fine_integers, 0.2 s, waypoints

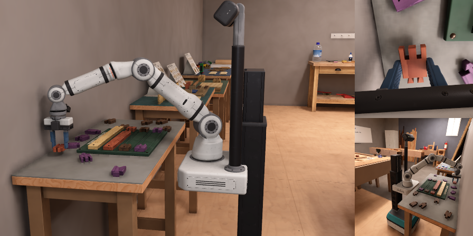R 663 278 43, 0 0 -100, -100 -10 0, 43. Base. Camera -129 1768 505, 18 -96 -21, -98 -18 0
66262,27836,4267,-23245,21097,10,4285,0,0,0

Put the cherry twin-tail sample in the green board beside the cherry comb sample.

65060,25627,6735,-24997,18993,16,3413,0,-1,0
